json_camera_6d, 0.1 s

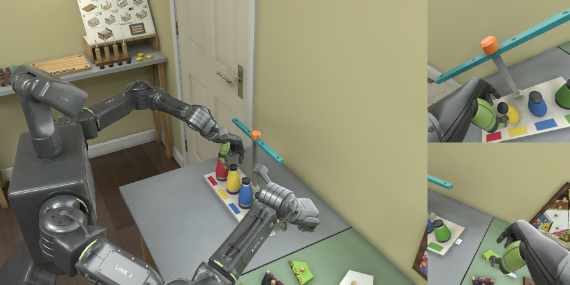R 207 214 1089, -9 64 76, 91 -25 33, 19, tips 15 23 124, 15 70 125, 6 44 74, -10 40 66, -22 39 59. L 68 70 1420, 12 90 42, -80 34 -49, 27, tips 15 -18 124, 15 -76 126, 7 -44 74, -10 -40 66, -21 -39 60. Base. Camera 978, -3 -84 -55
{"right": {"position": [0.207, 0.214, 1.089], "rotation": [-0.401, -0.724, 0.561, 0.911, -0.252, 0.325], "gripper": 0.019, "thumb": [0.015, 0.023, 0.124], "index": [0.015, 0.070, 0.125], "middle": [0.006, 0.044, 0.074], "ring": [-0.010, 0.040, 0.066], "little": [-0.022, 0.039, 0.059]}, "left": {"position": [0.068, 0.070, 1.420], "rotation": [0.584, 0.276, -0.763, -0.803, 0.338, -0.491], "gripper": 0.027, "thumb": [0.015, -0.018, 0.124], "index": [0.015, -0.076, 0.126], "middle": [0.007, -0.044, 0.074], "ring": [-0.010, -0.040, 0.066], "little": [-0.021, -0.039, 0.060]}, "base": [0.000, 0.000, 0.000]}

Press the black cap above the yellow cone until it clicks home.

{"right": {"position": [0.207, 0.215, 1.089], "rotation": [-0.401, -0.724, 0.561, 0.911, -0.252, 0.326], "gripper": 0.019, "thumb": [0.015, 0.022, 0.124], "index": [0.015, 0.070, 0.125], "middle": [0.006, 0.044, 0.074], "ring": [-0.010, 0.040, 0.066], "little": [-0.022, 0.039, 0.059]}, "left": {"position": [0.069, 0.078, 1.426], "rotation": [0.585, 0.276, -0.763, -0.802, 0.338, -0.492], "gripper": 0.027, "thumb": [0.015, -0.017, 0.125], "index": [0.015, -0.076, 0.126], "middle": [0.007, -0.044, 0.074], "ring": [-0.010, -0.040, 0.066], "little": [-0.021, -0.039, 0.060]}, "base": [0.000, 0.000, 0.000]}
